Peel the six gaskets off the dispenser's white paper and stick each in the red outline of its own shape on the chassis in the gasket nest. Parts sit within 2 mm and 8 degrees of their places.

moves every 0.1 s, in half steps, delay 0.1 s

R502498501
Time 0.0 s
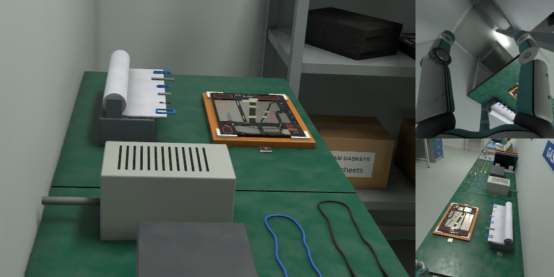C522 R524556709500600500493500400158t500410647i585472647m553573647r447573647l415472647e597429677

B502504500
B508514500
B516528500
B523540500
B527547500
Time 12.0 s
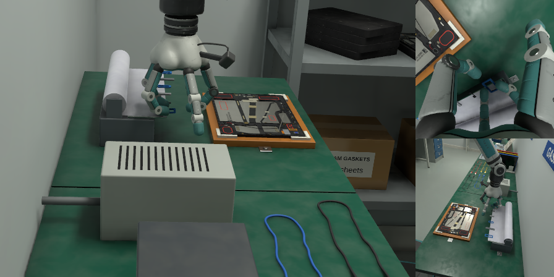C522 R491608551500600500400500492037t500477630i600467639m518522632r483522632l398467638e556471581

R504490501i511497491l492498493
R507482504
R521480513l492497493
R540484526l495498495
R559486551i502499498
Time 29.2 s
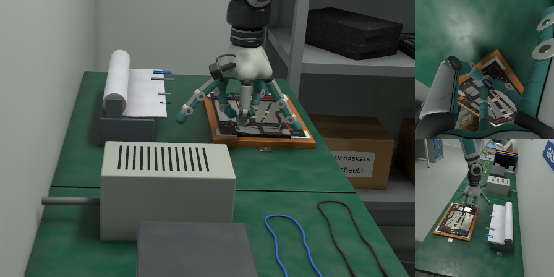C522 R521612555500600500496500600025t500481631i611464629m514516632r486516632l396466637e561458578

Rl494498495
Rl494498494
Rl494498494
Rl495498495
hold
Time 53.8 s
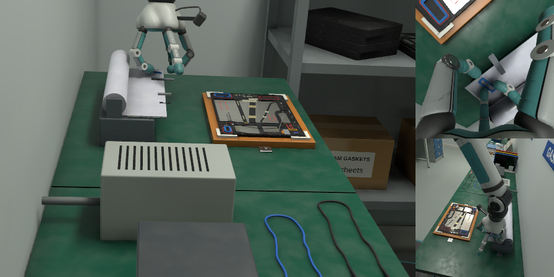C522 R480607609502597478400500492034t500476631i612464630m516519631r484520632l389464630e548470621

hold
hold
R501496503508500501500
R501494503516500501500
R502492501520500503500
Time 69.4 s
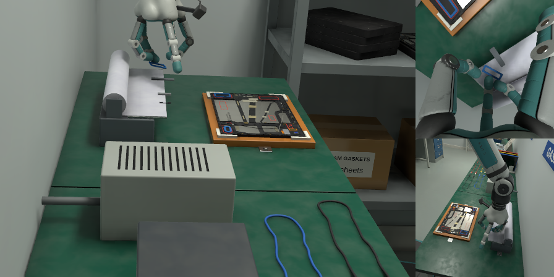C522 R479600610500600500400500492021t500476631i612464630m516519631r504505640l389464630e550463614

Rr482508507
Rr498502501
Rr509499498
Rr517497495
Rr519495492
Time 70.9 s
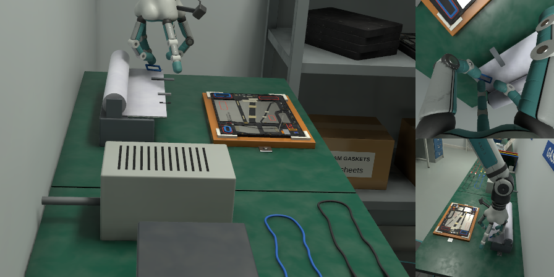C522 R479600610500600500400500492030t500476631i612464630m516519631r483512650l389464630e550463614

Rr520494491
Rr515493491
Rr505495496
Rr490499503
Rr481505508
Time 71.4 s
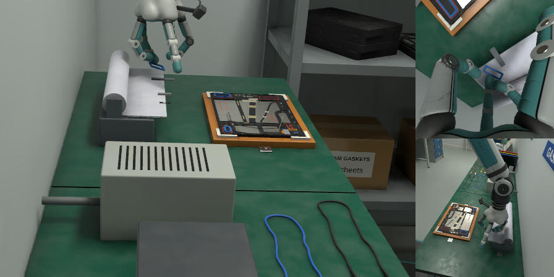C522 R479600610500600500400500492023t500476631i612464630m516519631r508505639l389464630e550463614

Rr480506509
Rr479507508
Rr492505504
Rr503502500
Rr511499497
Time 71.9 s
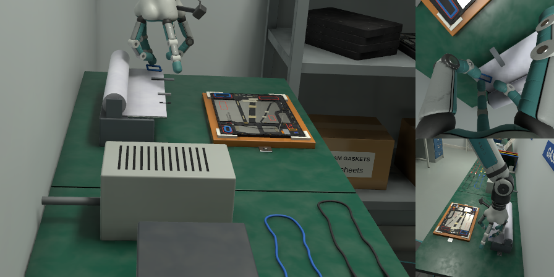C522 R479600610500600500400500492031t500476631i612464630m516519631r482511650l389464630e550463614

Rr517498494
Rr518497493
Rr515496492
Rr507495495
Rr495496500
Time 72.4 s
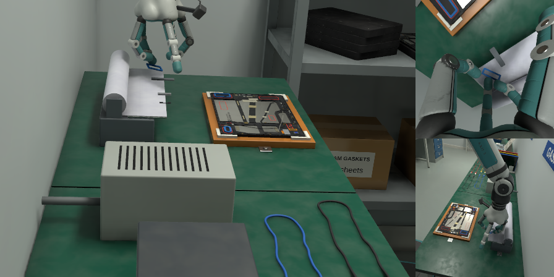C522 R479600610500600500400500492024t500476631i612464630m516519631r503510643l389464630e550463614

Rr484500506
Rr479507509
Rr479507508
Rr487506505
Rr503501500
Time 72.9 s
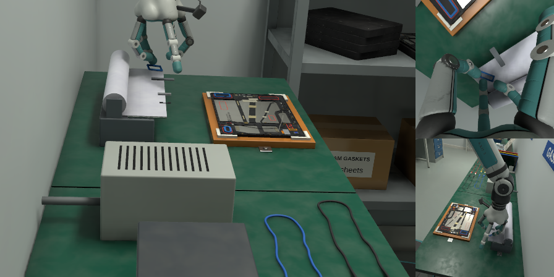C522 R479600610500600500400500492028t500476631i612464630m516519631r486511649l389464630e550463614

Rr513498496
Rr520495493
Rr520494491
Rr517494490
Rr508495494
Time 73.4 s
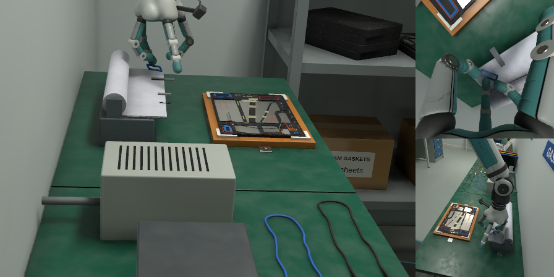C522 R479600610500600500400500492023t500476631i612464630m516519631r499509645l389464630e550463614

Rr494498501
Rr482505509
Rr480507510
Rr479507508
Rr491504503
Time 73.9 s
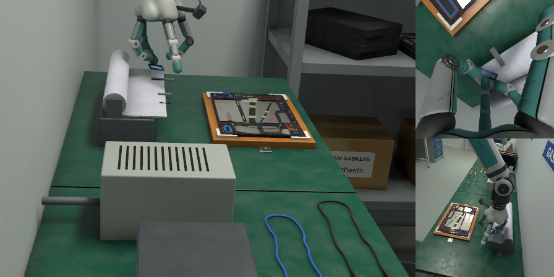C522 R479600610500600500400500492024t500476631i612464630m516519631r493509646l389464630e550463614

Rr503501499
Rr514498496
Rr519495492
Rr519494491
Rr514494492
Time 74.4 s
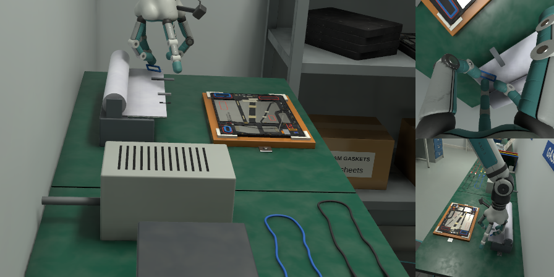C522 R479600610500600500400500492024t500476631i612464630m516519631r495511646l389464630e550463614

Rr503496498
Rr488499505
Rr480507510
Rr479507509
Rr483508506
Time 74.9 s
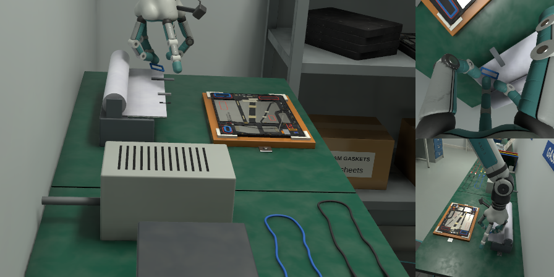C522 R479600610500600500400500492021t500476631i612464630m516519631r497506645l389464630e550463614

Rr497502501
Rr508499497
Rr517497494
Rr519495492
Rr517495491
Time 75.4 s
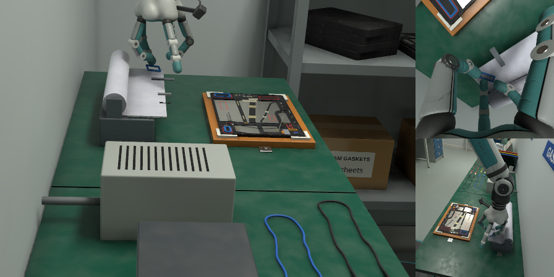C522 R479600610500600500400500492026t500476631i612464630m516519631r492511647l389464630e550463614

Rr509495494
Rr497497500
Rr484502507
Rr480507510
Rr479507508
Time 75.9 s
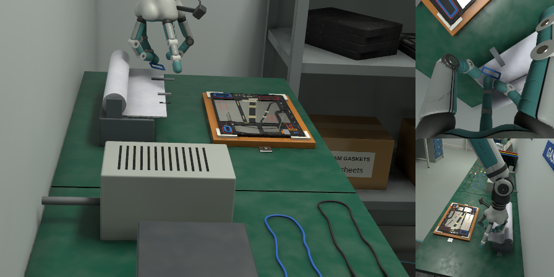C522 R479600610500600500400500492021t500476631i612464630m516519631r501506642l389464630e550463614

Rr490505504
Rr502501500
Rr512498496
Rr519495492
Rr519494491
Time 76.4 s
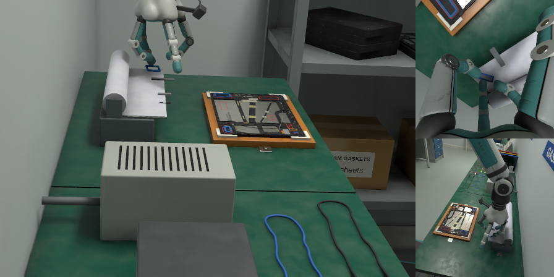C522 R479600610500600500400500492028t500476631i612464630m516519631r489512649l389464630e550463614

Rr515494492
Rr504496497
Rr490500504
Rr480507510
Rr479507509
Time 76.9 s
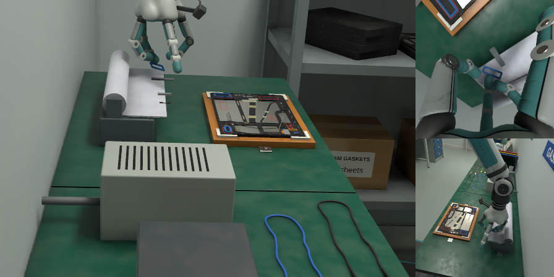C522 R479600610500600500400500492021t500476631i612464630m516519631r504505641l389464630e550463614

Rr481507507
Rr496502501
Rr507499498
Rr516497495
Rr519496492
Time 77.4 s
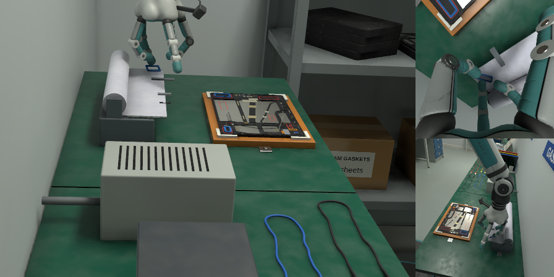C522 R479600610500600500400500492029t500476631i612464630m516519631r486512649l389464630e550463614

Rr517496492
Rr510496494
Rr499497499
Rr485500505
Rr480506509
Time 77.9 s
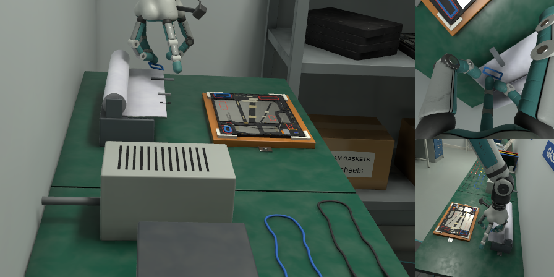C522 R479600610500600500400500492023t500476631i612464630m516519631r506507641l389464630e550463614

Rr479507508
Rr482507506
Rr499501501
Rr512498497
Rr520495493
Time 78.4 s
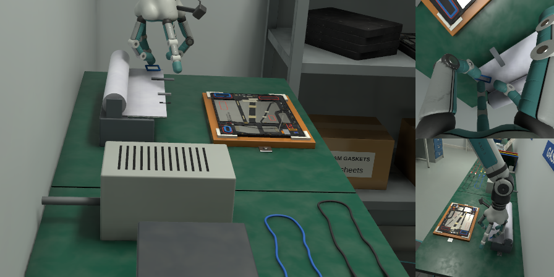C522 R479600610500600500400500492033t500476631i612464630m516519631r480513650l389464630e550463614

Rr520493491
Rr518494490
Rr510495494
Rr497499500
Rr482503508
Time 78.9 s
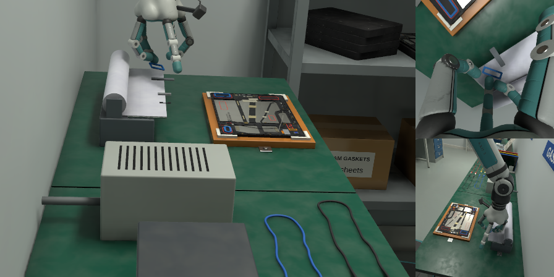C522 R479600610500600500400500492023t500476631i612464630m516519631r507506640l389464630e550463614

Rr480507510
R501504504r479507508
R500510506r491505504
R499512508r501501500
R499512508r512499497
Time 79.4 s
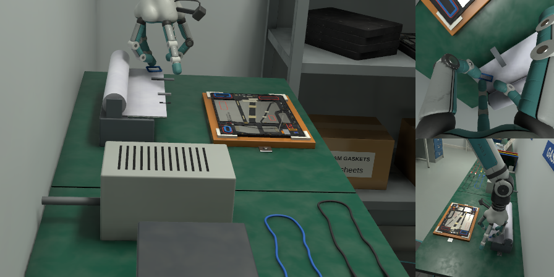C522 R479601611500600500400500492030t500476631i612464630m516519631r484511649l389464630e549464614

R500510506r518497493
R501506504r519495492
Rr515495491
Rr505495496
Rr491497502
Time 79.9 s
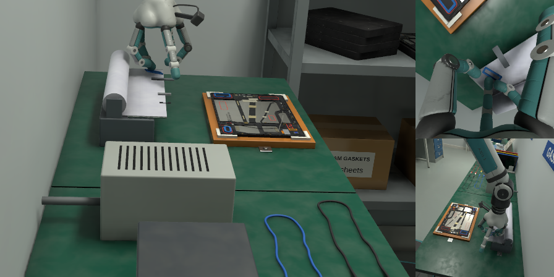C522 R478604612500600500400500492023t500476631i612464630m516519631r505508642l389464630e548467615

Rr481505509
Rr479507509
Rr479507508
Rr489505504
Rr503501500
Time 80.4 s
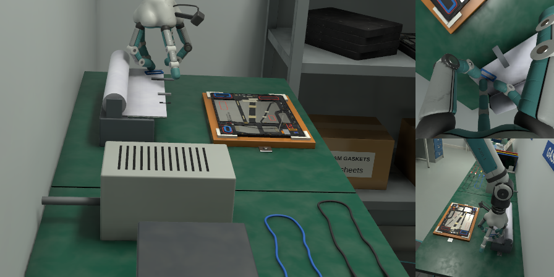C522 R478604612500600500400500492029t500476631i612464630m516519631r486511649l389464630e548467615

Rr515500496
hold
Rr510499496
Rm494495502
hold
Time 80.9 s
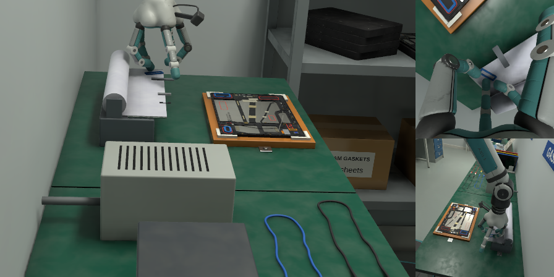C522 R478604612500600500400500492025t500476631i612464630m516519631r496511646l389464630e548467615

Rm495494502
Rm495494501
Rm495494501
Rm495494501
Rm495494501
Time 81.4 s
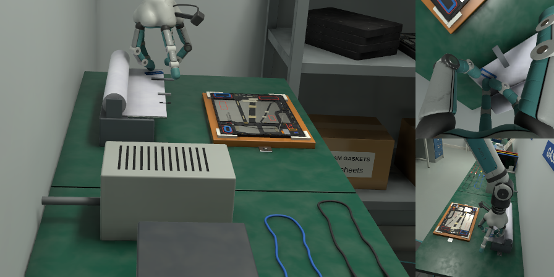C522 R478604612500600500400500492018t500476631i612464630m509512635r497510645l389464630e548466615

Rm495494500
Rm495495500
Rm497497501
Rm498500503
Rm500502504
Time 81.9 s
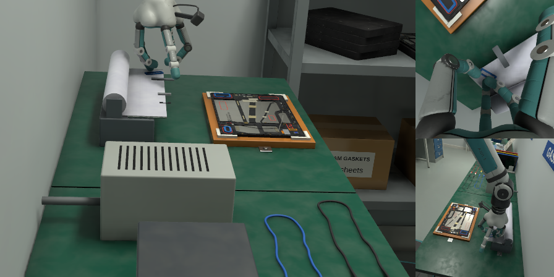C522 R478604612500600500400500492013t500476631i612464630m505504637r496512646l389464630e548466615

Rm501503504
Rt500509501i501500500m503507497r499498492l498499499
R506490502500494500500t500506501m506511494r494503487
R509484503500488500500t500501501m507513494r492506490
R509486503499484502500t500493500m508513498r491508492
R509496503500484500500t500492501m507509499r492508497
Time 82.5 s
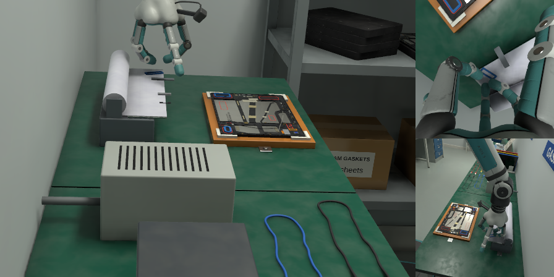C522 R479602612500600500401500487021t500480632i613464629m510514633r491515635l387463629e549465615

R508500503500484500500t500494500
R508500501500482500500m502503500
R508500501500484500500t500499500
R508500503500486500500
R506498502500488500500
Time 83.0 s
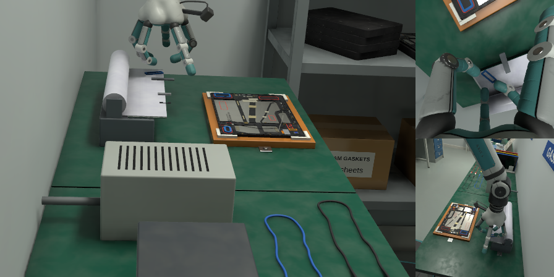C522 R481602612500600500404500472037t500473633i613464629m515521633r484521633l387463629e549463615

hold
R502498501500496500500
hold
hold
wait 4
R503508505499492502500
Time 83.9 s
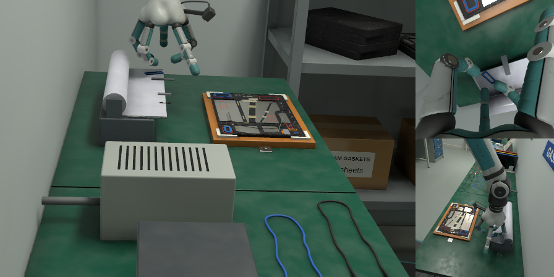C522 R481602612500600500406500467037t500473633i613464629m515521633r484522633l387463629e549463615

R504518506499486502500
R504522506500486500500
R503518503
R501512503500496500500
R501506503
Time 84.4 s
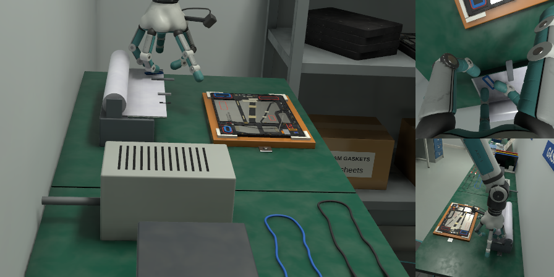C522 R481607613500600500409500459037t500473633i613464629m515521633r484522633l387463629e548466615

hold
R504500501
hold
hold
Rm501500500
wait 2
Rm501501501
Rt500502500m499499501r501499500
Rt500505500m497496500r503496500
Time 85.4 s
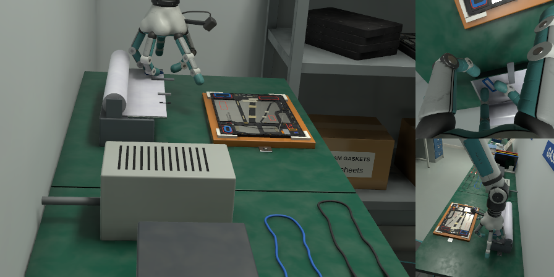C522 R481608613500600500409500458037t500473633i613464629m516521632r484522633l387463629e548467615

Rt500505500m497496500
Rt500504500m497496500r503496500
Rt500500499i499500501m499499499r500500499l502501502
Rt500500498i496501503m498499498r501500498l505502504
Rt500502498i494501505m497497497r502498498l506502505
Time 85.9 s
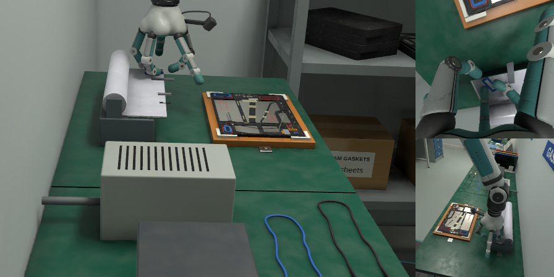C522 R481608612500600500409500458029t500478633i613464629m514518634r486518633l387463629e548467615

R501498503t500503499i494502505l506502505
Ri494502505l506502505
Ri494502505l506502505
Ri494502504l506502504
Ri501500499l499500499
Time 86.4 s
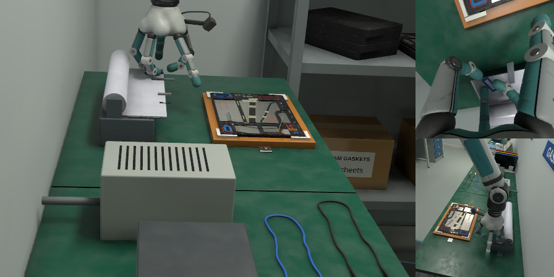C522 R481608612500600500409500458027t500481631i605466636m515517633r486517632l396466637e548468615

Ri501500499m498499499l499500499
Ri501500499l499500499
Ri501500499l499499499
hold
hold
Ri501499499l499500499
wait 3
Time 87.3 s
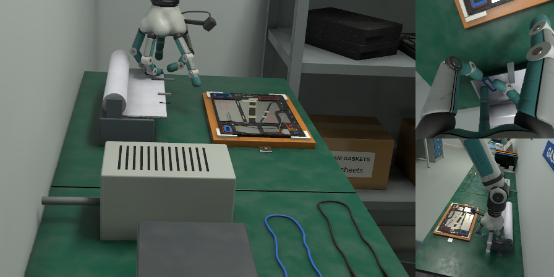C522 R481608613500600500409500458027t500481631i605466636m515517633r486517632l396466636e548467615

R502494501i507498494l492497493
R502490501
R501486503
R503486503i503499497
R504490501l499500499
R502492501
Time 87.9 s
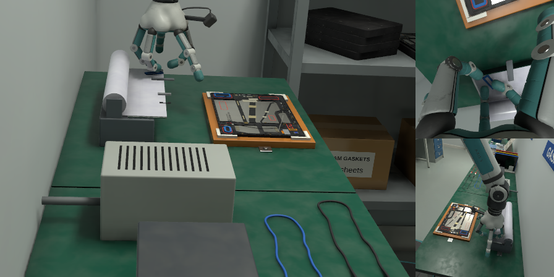C522 R481606613500600500409500458025t500481631i611464630m513517632r488516631l389464629e549466615

hold
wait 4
Rt500494502i501500500m502504501r497504502l499500500
Rt500493502m503505501r497505502
Ri500500501r497505501
Rt500497500i500500501
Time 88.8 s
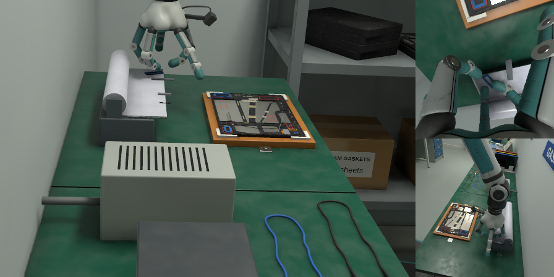C522 R481605613500600500409500458031t500477632i613463629m514519633r486519632l387464629e549465615

hold
hold
Ri501500499
hold
R504502501i502499498
R504508501
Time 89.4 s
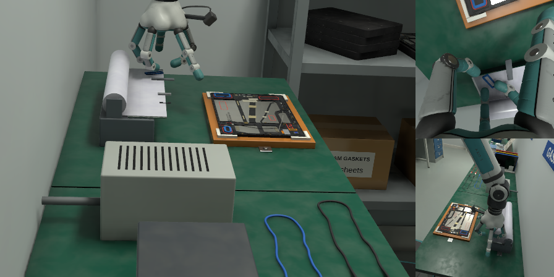C522 R481605613500600500409500458037t500474632i611464631m516521633r484522633l388464629e549465615

R504512501
R501510503
R501506503
hold
R504498501
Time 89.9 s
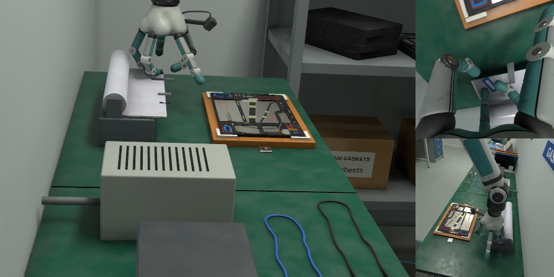C522 R482608613500600500409500458037t500473632i613463629m516521633r484522633l388464629e548467615

hold
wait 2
Rt500503500m497497500r502497500
Rt500505500m497496500r503496500
Rm497496500r503496500
Rt500499500m499499499r500500499
